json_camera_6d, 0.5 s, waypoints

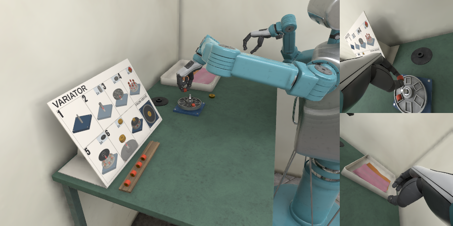R 430 -345 1307, -28 71 64, -79 -55 27, 24, tips 15 27 124, 21 66 125, 4 66 125. L 69 -112 1112, 1 83 56, 91 -24 34, 2, tips 15 -34 124, 16 -58 126, 6 -45 62. Base. Camera 565, 0 -86 -50
{"right": {"position": [0.430, -0.345, 1.307], "rotation": [-0.547, 0.427, -0.720, -0.787, -0.555, 0.269], "gripper": 0.024, "thumb": [0.015, 0.027, 0.124], "index": [0.021, 0.066, 0.125], "middle": [0.004, 0.066, 0.125]}, "left": {"position": [0.069, -0.112, 1.112], "rotation": [-0.419, -0.504, 0.755, 0.908, -0.241, 0.343], "gripper": 0.002, "thumb": [0.015, -0.034, 0.124], "index": [0.016, -0.058, 0.126], "middle": [0.006, -0.045, 0.062]}, "base": [0.000, 0.000, 0.000]}

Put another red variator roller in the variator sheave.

{"right": {"position": [0.430, -0.345, 1.307], "rotation": [-0.546, 0.426, -0.721, -0.787, -0.555, 0.269], "gripper": 0.024, "thumb": [0.015, 0.027, 0.124], "index": [0.021, 0.066, 0.125], "middle": [0.004, 0.065, 0.125]}, "left": {"position": [0.081, -0.107, 1.148], "rotation": [-0.379, -0.474, 0.795, 0.925, -0.196, 0.325], "gripper": 0.000, "thumb": [0.017, -0.044, 0.121], "index": [0.018, -0.048, 0.122], "middle": [0.006, -0.045, 0.062]}, "base": [0.000, 0.000, 0.000]}
